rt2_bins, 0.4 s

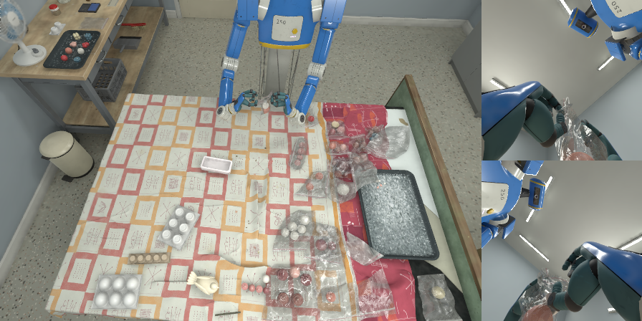R 483 -131 1017, -2 100 5, 0 -5 100, 17, tips 17 24 106, 17 69 107, 6 44 75. L 483 -72 1028, 2 -97 22, 0 -22 -97, 0, tips 13 -44 105, 19 -53 108, 6 -45 63. Base. Camera 1497 -142 2072, -51 -4 -86, -7 100 -1

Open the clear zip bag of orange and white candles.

0 128 132 128 128 125 128 209 128 128 128 128 128 128 128 128 128 128 128 128 128 128 128 255 128 128 128 128 128 128 128 128 128 128 128 128
